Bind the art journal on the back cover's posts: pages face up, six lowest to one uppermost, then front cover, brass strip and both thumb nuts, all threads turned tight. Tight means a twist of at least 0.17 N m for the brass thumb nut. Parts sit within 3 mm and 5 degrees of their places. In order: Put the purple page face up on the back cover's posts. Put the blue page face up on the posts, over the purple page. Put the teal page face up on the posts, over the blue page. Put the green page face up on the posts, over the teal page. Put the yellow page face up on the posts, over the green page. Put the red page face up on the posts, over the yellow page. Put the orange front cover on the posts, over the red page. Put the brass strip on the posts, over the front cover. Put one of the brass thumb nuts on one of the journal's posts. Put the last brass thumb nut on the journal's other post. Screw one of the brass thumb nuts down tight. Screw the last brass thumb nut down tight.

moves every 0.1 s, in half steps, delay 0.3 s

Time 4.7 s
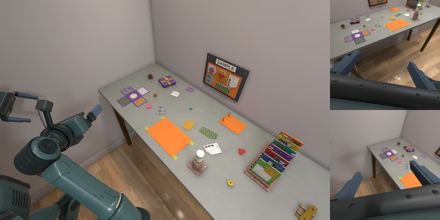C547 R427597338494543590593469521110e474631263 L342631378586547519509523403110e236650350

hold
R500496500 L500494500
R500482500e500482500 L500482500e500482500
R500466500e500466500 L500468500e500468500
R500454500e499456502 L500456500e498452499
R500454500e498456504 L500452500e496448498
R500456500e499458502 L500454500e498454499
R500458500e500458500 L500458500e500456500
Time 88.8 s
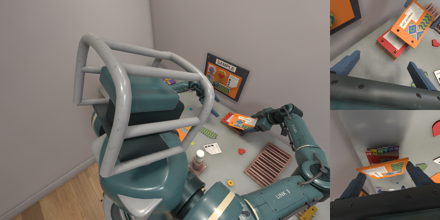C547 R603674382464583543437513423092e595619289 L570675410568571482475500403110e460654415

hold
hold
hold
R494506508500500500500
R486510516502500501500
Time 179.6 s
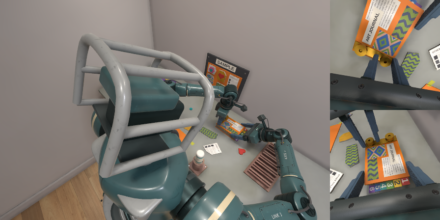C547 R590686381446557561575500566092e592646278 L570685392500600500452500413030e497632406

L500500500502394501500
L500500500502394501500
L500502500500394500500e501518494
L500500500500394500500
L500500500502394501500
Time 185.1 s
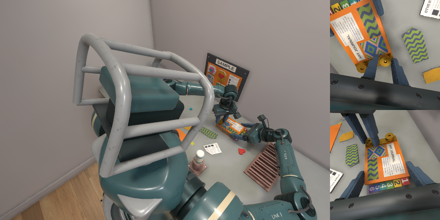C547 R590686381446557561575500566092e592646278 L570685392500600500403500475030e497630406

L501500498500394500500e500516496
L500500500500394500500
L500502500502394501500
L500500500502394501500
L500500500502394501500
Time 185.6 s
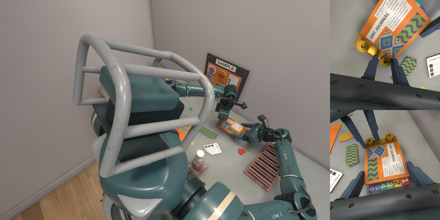C547 R590685381446557561575500566092e592646278 L570685392500600499470499405030e497633406

L500500500502394501500
L500502500502394501500
L500500500502394501500
L500500500502394501500e499518493
L500500500500394500500
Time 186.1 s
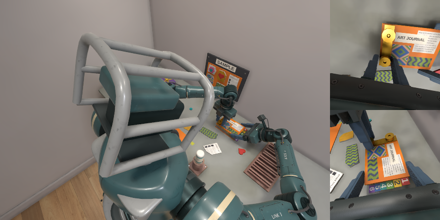C547 R590685381445557561575500566092e592646278 L570685392500600500565500424030e497635405

L500502500500394500500
L500502500502396501500
L498500499501400503500
L500500500502432501500
L500500500500478500488
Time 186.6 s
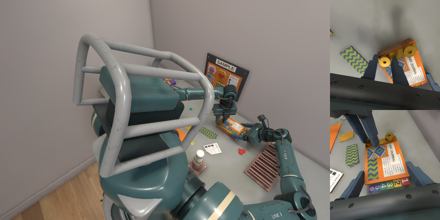C547 R590685381445557561575500566092e592646278 L570685392501600500599499514030e497640403

L500500500500536500500
L500500500498582499500
L502500501498602499500
L502500501498606499493
L502500501499606497504
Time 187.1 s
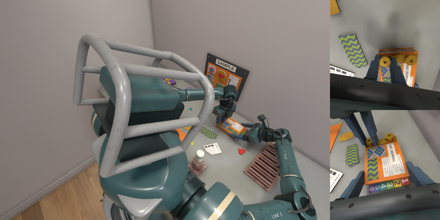C547 R590685381445557561575500566092e592646278 L570685392500600500594500533024e497641402

L502500501499606497500
L502500501499606497500
L502500501496608498500e498494504
L502500501496608498500
L502500501496608498500
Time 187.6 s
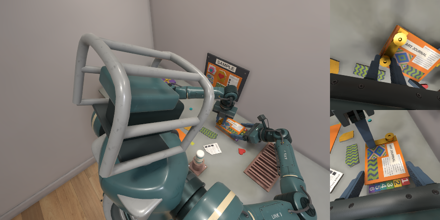C547 R590686381445557561575500566092e592646278 L570685392499600501579501438023e497636404

L500500500496610498500
L500500500498608499500
L500500500498608499500
L500500500498610499500
L500500500498612499500
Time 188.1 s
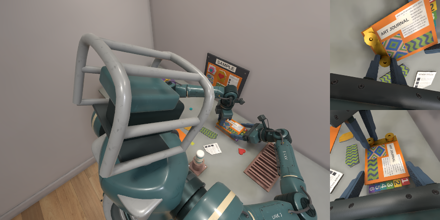C547 R590686381446557562575501566092e592646278 L570685392500600500490500401024e497634405

L500500500498610499500
L500500500498608499500
L500500500498610499500
L500500500500610500500
L500500500499610502500
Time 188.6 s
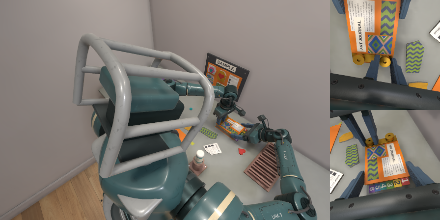C547 R590686381446557562575501566092e592646278 L570685392500600500411500455025e497631406

L500500500497610501500
L502500501498608499500
L500500500498610499500
L500500500500610500500
L502500501500610500500
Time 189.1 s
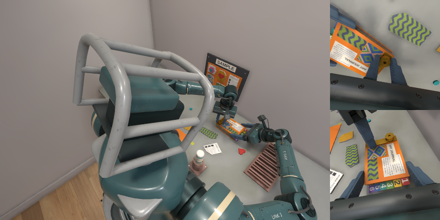C547 R590686381446557562576501565092e592646277 L570685392500600500414500551025e497628407

L503500499500604500500
L501500498500570500500
L500500500500534500500
hold
hold
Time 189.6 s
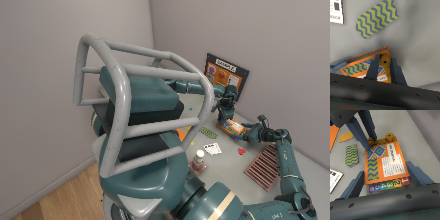C547 R590686381446557562576501566092e592646277 L570685392500600501492499600024e497626407

R500502500501498498518 L500500500500504500510
L500500500500504500508
hold
hold
hold
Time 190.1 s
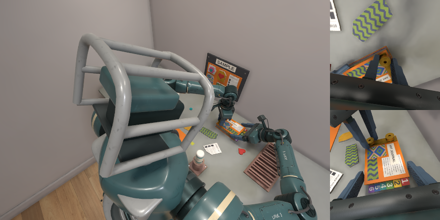C547 R590686381446557562575500566103e592647277 L570685392500600501502499600032e497626407

hold
L496482500
R501496498 L487464499500500500528
R505478489 L473458501
R512462479 L458462501
R516454465 L444466503e454496534
